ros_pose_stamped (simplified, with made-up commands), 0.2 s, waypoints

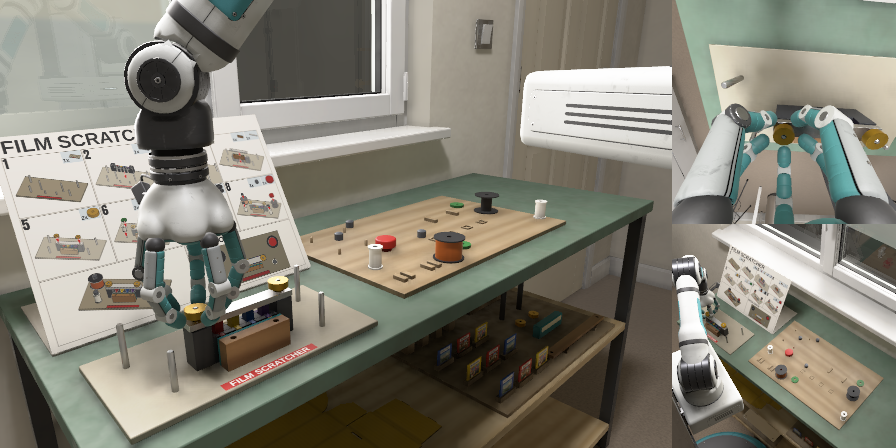R 271 574 845, 0 0 -100, -53 -85 0, 38, tips 0 -27 146, 26 -8 147, 16 22 147, -16 22 146, -26 -9 146. Base. Camera -280 626 1103, 88 -37 -29, -39 -92 -2
pose: {position: {x: 0.2715, y: 0.5736, z: 0.8453}, orientation: {x: -0.961, y: 0.275, z: -0.001, w: 0.002}}
gripper: {position: 0.0382}
thumb: {thumb_x: 0.0000, thumb_y: -0.0273, thumb_z: 0.1465}
index: {index_x: 0.0256, index_y: -0.0083, index_z: 0.1466}
middle: {middle_x: 0.0155, middle_y: 0.0217, middle_z: 0.1465}
ring: {ring_x: -0.0158, ring_y: 0.0222, ring_z: 0.1462}
little: {little_x: -0.0257, little_y: -0.0086, little_z: 0.1461}
base: {forward: 0.0000, left: 0.0000, turn_left: 0.000}

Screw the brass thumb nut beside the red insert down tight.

pose: {position: {x: 0.2715, y: 0.5737, z: 0.8455}, orientation: {x: -0.960, y: 0.278, z: -0.002, w: 0.001}}
gripper: {position: 0.0375}
thumb: {thumb_x: 0.0000, thumb_y: -0.0262, thumb_z: 0.1464}
index: {index_x: 0.0246, index_y: -0.0078, index_z: 0.1466}
middle: {middle_x: 0.0150, middle_y: 0.0208, middle_z: 0.1465}
ring: {ring_x: -0.0161, ring_y: 0.0223, ring_z: 0.1467}
little: {little_x: -0.0253, little_y: -0.0081, little_z: 0.1461}
base: {forward: -0.0001, left: -0.0002, turn_left: 0.000}
